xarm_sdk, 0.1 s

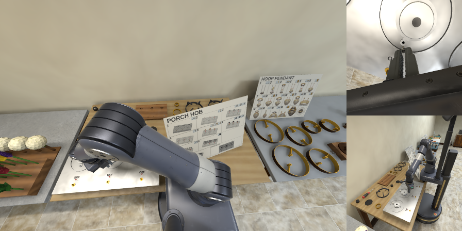R 203 486 111, 1 0 -100, 70 -72 1, 7. Base. Camera 13 150 778, 59 -5 -81, -9 -100 0
arm.set_servo_cartesian([203.2, 485.7, 111.2, 179.6, 0.0, 44.2])
arm.set_gripper_position(56)
base.move(0.0, 0.0, 0.0)

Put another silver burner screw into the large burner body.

arm.set_servo_cartesian([204.2, 485.4, 103.9, 179.9, -0.1, 44.5])
arm.set_gripper_position(1)
base.move(-0.1, 0.0, 0.0)
